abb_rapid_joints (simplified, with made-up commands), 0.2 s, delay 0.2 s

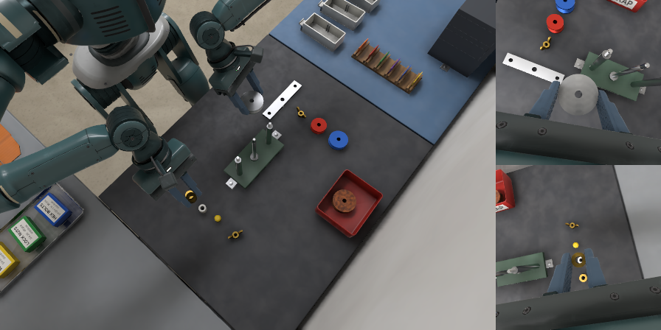R joints 90 59 -92 130 -120 79 75, 448 -209 161, 49 -1 -87, -1 -100 0, 21. L joints 101 22 -112 131 -121 85 122, 379 69 117, 49 7 -87, 15 -99 0, 56. Torso joints 429. Base. Camera 677 -271 864, -24 26 -94, 76 65 -2
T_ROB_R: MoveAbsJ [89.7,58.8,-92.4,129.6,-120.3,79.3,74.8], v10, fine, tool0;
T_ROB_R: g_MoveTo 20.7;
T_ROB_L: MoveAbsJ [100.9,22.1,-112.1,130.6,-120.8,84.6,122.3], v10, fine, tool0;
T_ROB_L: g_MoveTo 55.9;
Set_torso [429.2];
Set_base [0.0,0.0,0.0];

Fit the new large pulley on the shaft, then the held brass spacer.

T_ROB_R: MoveAbsJ [89.8,58.9,-92.4,129.7,-120.3,79.3,74.8], v10, fine, tool0;
T_ROB_R: g_MoveTo 10.7;
T_ROB_L: MoveAbsJ [104.0,19.2,-106.6,121.0,-114.8,79.6,106.2], v200, fine, tool0;
T_ROB_L: g_MoveTo 47.4;
Set_base [-0.1,0.1,0.0];
